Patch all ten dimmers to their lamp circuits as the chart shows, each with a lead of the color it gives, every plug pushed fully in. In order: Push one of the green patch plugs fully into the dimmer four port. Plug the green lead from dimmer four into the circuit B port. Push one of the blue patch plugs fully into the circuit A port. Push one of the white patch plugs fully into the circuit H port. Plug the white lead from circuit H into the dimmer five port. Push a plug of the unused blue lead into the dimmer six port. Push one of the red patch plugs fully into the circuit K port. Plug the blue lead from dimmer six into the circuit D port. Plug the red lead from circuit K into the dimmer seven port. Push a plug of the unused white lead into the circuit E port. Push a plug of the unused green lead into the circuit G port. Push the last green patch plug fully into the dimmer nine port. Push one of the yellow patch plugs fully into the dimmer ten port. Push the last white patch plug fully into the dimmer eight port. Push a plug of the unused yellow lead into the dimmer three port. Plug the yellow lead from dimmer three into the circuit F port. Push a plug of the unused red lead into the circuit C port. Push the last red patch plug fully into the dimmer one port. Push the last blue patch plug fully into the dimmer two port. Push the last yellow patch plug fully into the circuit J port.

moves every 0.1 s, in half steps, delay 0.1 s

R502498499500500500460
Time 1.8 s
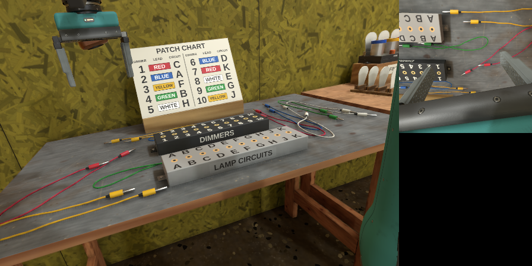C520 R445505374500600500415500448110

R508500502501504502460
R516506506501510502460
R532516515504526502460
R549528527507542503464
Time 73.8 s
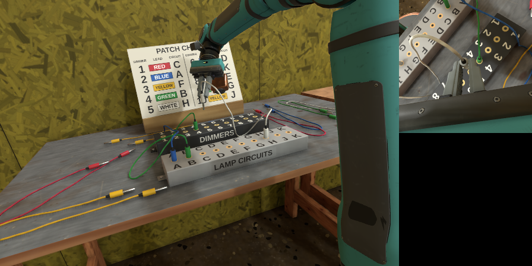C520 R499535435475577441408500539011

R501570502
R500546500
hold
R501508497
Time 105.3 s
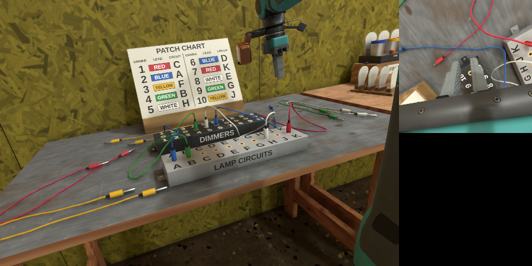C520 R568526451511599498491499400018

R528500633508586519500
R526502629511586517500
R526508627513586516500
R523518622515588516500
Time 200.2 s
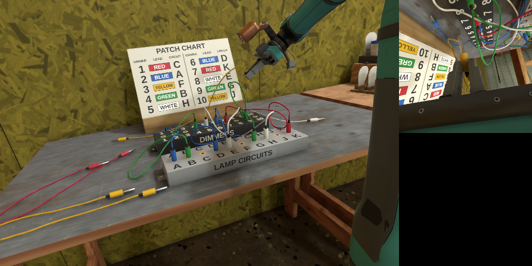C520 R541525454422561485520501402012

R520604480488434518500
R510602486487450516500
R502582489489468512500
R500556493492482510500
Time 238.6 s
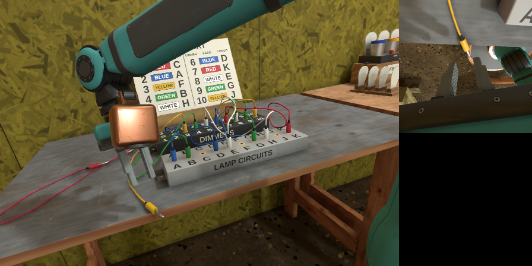C520 R464554347520594473579500561027

hold
hold
R503498501
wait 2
R503506498494500494500
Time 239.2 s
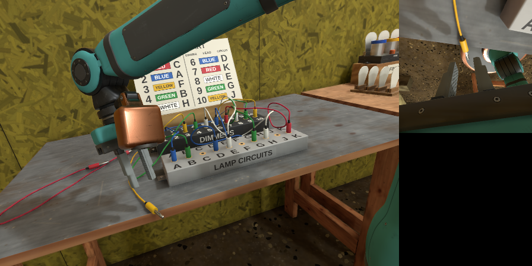C520 R464555347523594474574500567027

R505516497486500486500
R507536496471500474500
R507554496459498463500
R507564496459498463500
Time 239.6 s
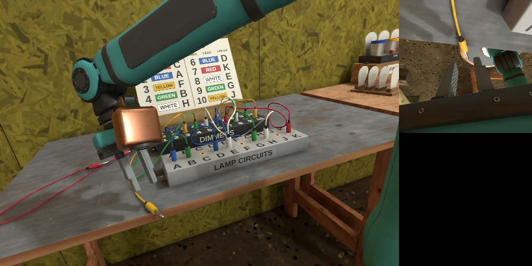C520 R464558346530589466574500567027

R505564497465498468500
R505550497478500478500
R505534497488500489500
R503518498
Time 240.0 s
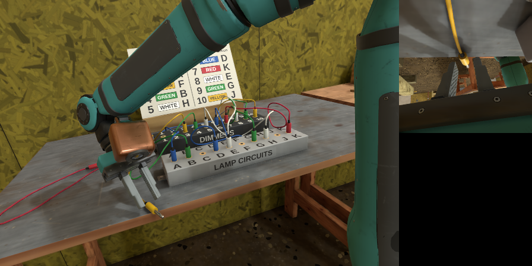C520 R465568346544575452574500568027

hold
hold
hold
hold
R503498501500500500472
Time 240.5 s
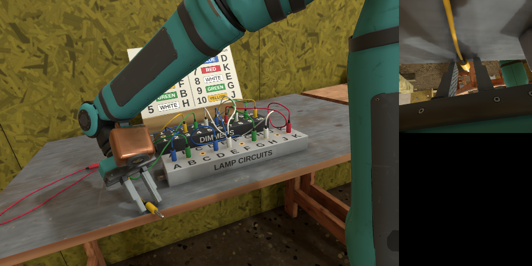C520 R465569346545574451574500568027

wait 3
R502498499
hold
hold
R502486499505500504500
R503468501510500508500
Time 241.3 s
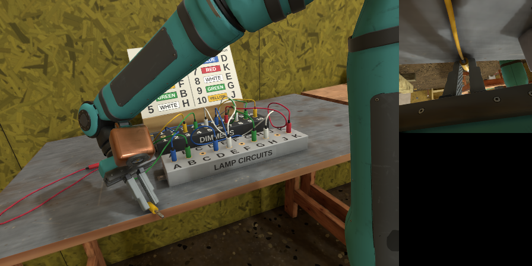C520 R465569346545574451574500568012

R501432504518502517500
R501398512525502524500
R499366520532506530500
R498346530535508532500
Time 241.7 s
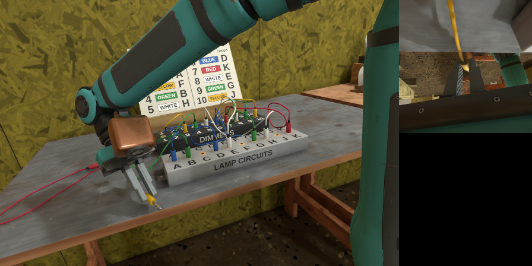C520 R465562346540581456574500567012

R496334541537510531500
R494334552537510531500
R490352569536510529500
R490376586535510527500
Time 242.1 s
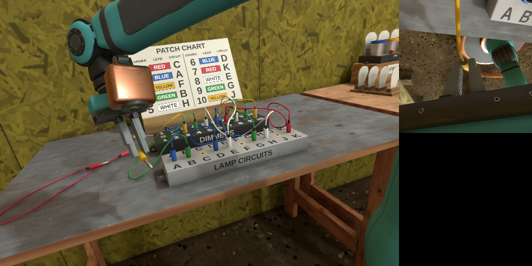C520 R464538352524593472577500564012

R488414609534512526500
R490448626535512525500
R507474641535512525500
R530490648538510525500
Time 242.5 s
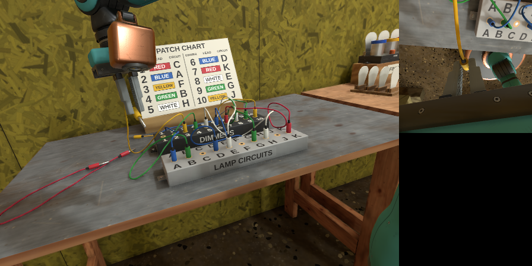C520 R462521367508599488581500559012

R565496646538512525500
R596498638540512524500
R624498622540512524500
R643498607542512523500
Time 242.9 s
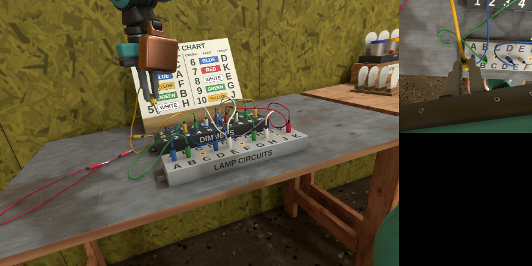C520 R468520390495600507584501554012

R657500585540512521500
R663500565540512521500
R661500533539512520500
R651500501540512517500
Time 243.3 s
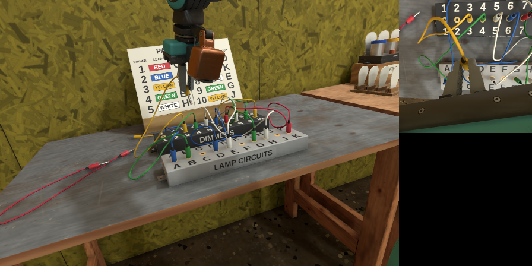C520 R491520405483595528587501549012

R635504461539512515500
R616510433536512515500
R592530425534512516500
R570554432533510514500
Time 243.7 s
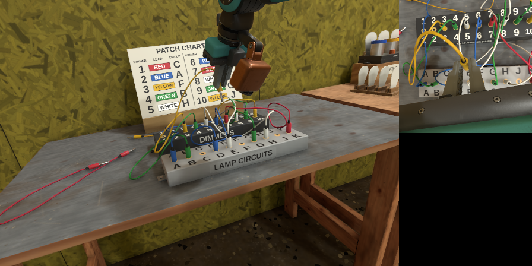C520 R513520403477585548590500544012

R547588452532510512500
R528614470529508512500
R515618483524506511500
R508606490517504508500
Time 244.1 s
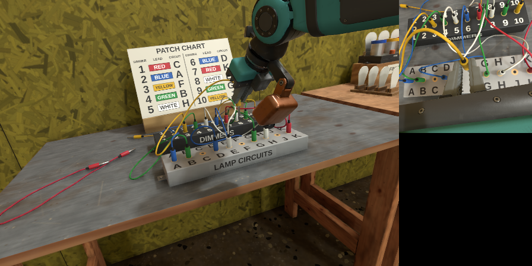C520 R522531394474573564592499538012

R503578493
R501550497
R500526500
hold
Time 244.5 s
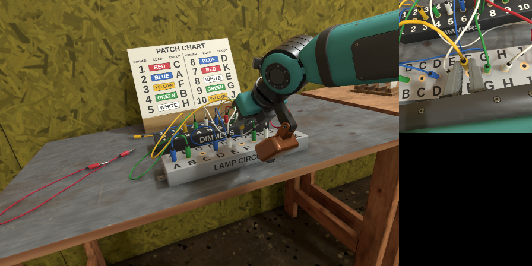C520 R523546393473567569593500537012

hold
hold
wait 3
R497500499
hold
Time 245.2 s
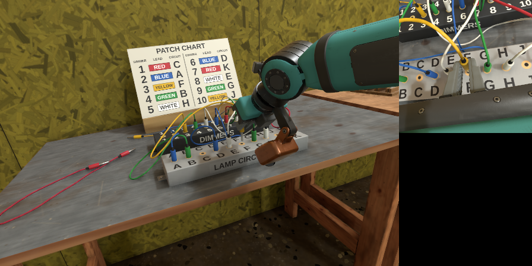C520 R523547393473567569593500537012

hold
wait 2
R500502500
R498506501
R499510503
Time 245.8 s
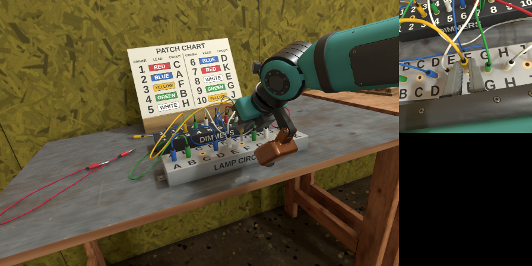C520 R523547393473567569593500537012

R499512503
R500512500
R500512500
R500514500
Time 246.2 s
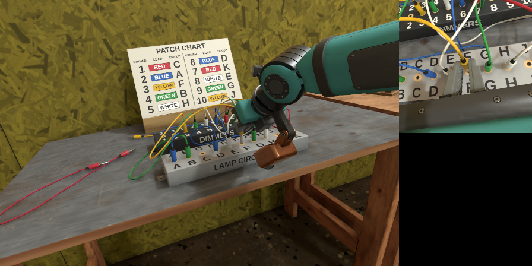C520 R523549393473567569593500537012

R500514500
R500514500
R500514500
R500514500
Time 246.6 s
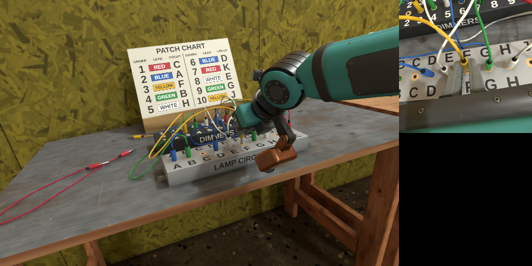C520 R523552393473567569593500537012

R500514500
R500516500
R500516500500500500500
R500518500
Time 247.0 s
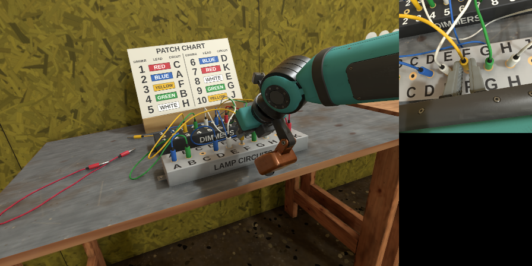C520 R523553393473566570593500537012

R500518500
R498520501
R498522501
R498522501
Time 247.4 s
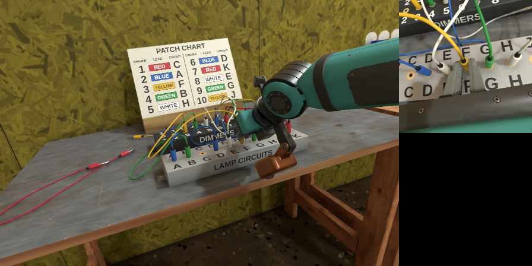C520 R523555393472565570593500537012

R499524503
R499524503
R498524504
R498524504
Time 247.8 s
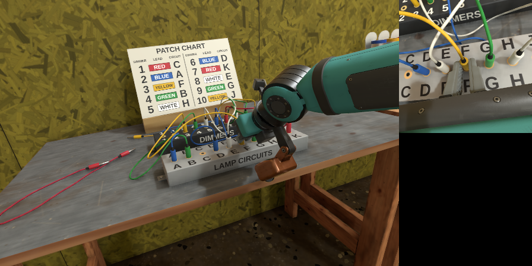C520 R523557393472565570593500537012

hold
hold
R498500501497500499500
hold
hold
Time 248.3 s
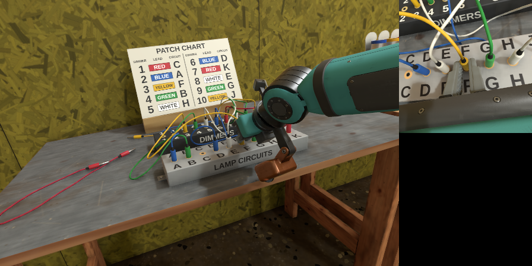C520 R523557393472565571593500537012

hold
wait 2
R500502500497500499510
R500502500497500499506
hold
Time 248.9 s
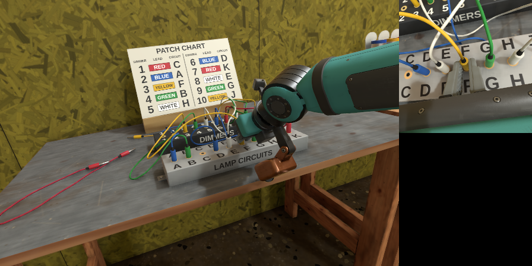C520 R523557393472565570593500537012

hold
hold
hold
R501494497
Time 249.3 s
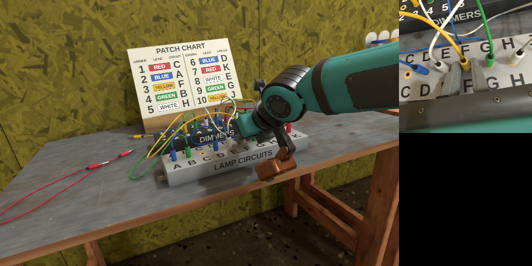C520 R523557393472566570593500537018

R503482491
R505458482496504498500
R504426473488508496500
R500400474477514491500
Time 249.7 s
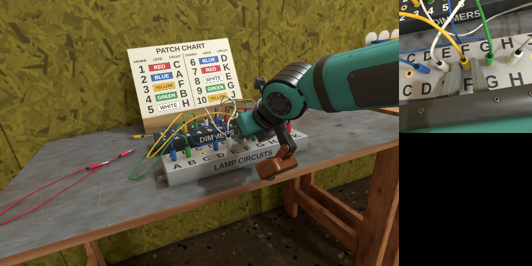C520 R523555392473566570593500536018

R490386481466522489500
R477388491461530488500
R462400501457542490500
R448418505460554493500
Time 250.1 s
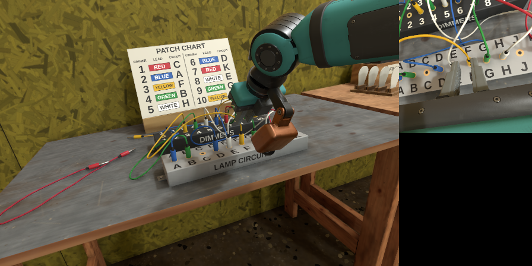C520 R522539388483577561596500527018

R432438509463570495500
R418456511468582499500
R407472511474592500500
R401484510478596503500
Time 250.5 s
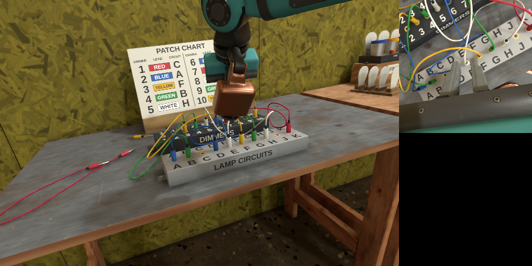C520 R513528389502589546600500494018

R398492510482598505500
R398496510483600507500
R398498510487600509500
R398500510488600510500
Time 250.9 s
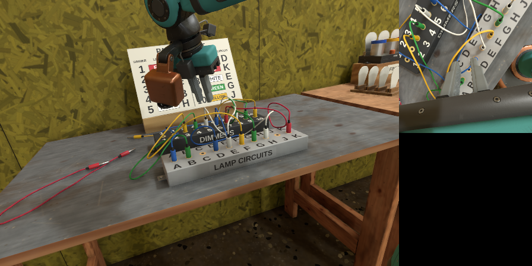C520 R498526391520593529584499445018

R399500507491600511500
R399500507493600514500
R399500507494600516500
R400500508497600517500
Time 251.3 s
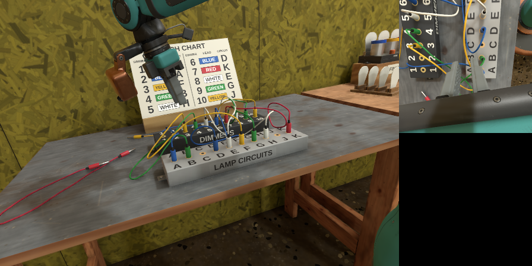C520 R482526392526596510543498410018

R398500510498598516500
R398500510501598516500
R398500510504598517500
R400498508507600517500
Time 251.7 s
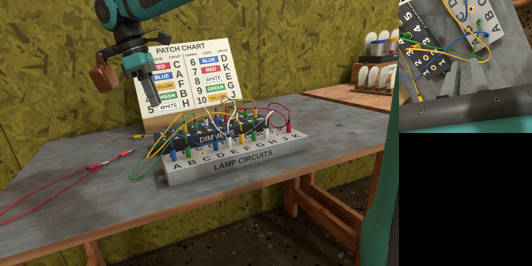C520 R466526394519598497491499400018

R400498508508600516500
R400498511510600515500
R400500511513600513500
R400500511514600510500
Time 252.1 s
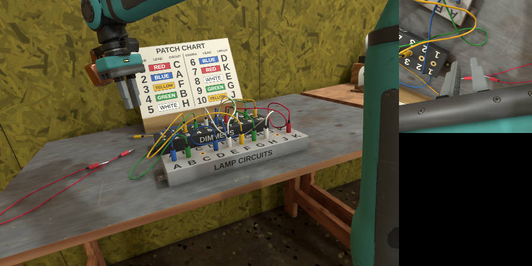C520 R449526396508599493441499419018

R400500511515600509500
R403504509517600508500
R407510511519600507500
R412520508521600503500
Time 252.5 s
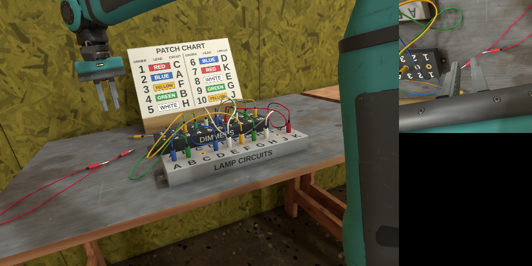C520 R433527398501600499408501462018

R420532510522598500500
R428546507522598497500
R435558507523598495500
R443570504523598492500
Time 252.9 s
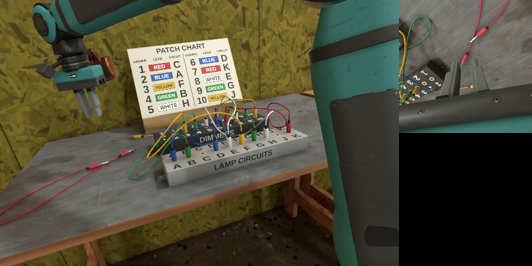C520 R420531399503599510401502515018

R452584503523598487500
R459590503521594484500
R468590502518588483500
R474578500514574486500
